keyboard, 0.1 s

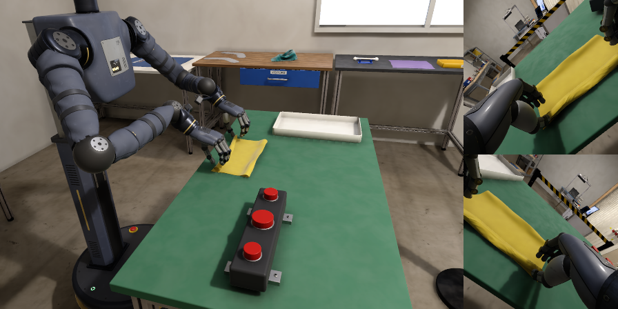R -60 507 958, 19 98 -3, 97 -19 -17, 25, tips 15 27 124, 21 67 125, 4 67 126, -12 67 121, -28 69 109. L 8 505 1169, 17 98 -8, -88 19 43, 25, tips 15 -27 124, 21 -67 125, 4 -66 125, -12 -67 122, -27 -69 109. Base. Camera 542, -1 46 89, 100 3 0

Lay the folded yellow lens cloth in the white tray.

R> d13 r3 s5 j2 z6 L> d13 r3 s3 i1 j2 z5
